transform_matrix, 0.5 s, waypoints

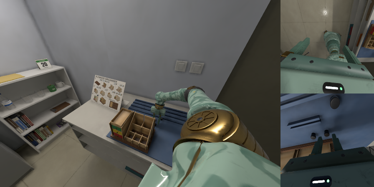R 318 -555 51, -11 39 -91, -97 -26 0, 32. L 402 219 461, 0 0 -100, 0 -100 0, 110. Base. Head -51 33. Camera 95 -70 663, 52 -66 -54, -78 -62 0
right matrix: 0.237 -0.966 -0.108 0.318 -0.883 -0.260 0.391 -0.555 -0.406 0.002 -0.914 0.051; gripper: 0.032
left matrix: 1.000 0.000 -0.002 0.402 0.000 -1.000 0.000 0.219 -0.002 0.000 -1.000 0.461; gripper: 0.110
base: 0.000 0.000 0.000
head: -0.898 0.574

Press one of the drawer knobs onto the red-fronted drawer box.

right matrix: 0.236 -0.966 -0.107 0.317 -0.883 -0.260 0.390 -0.551 -0.405 0.003 -0.915 0.028
left matrix: 1.000 0.001 0.001 0.402 0.001 -1.000 -0.001 0.219 0.001 0.001 -1.000 0.461
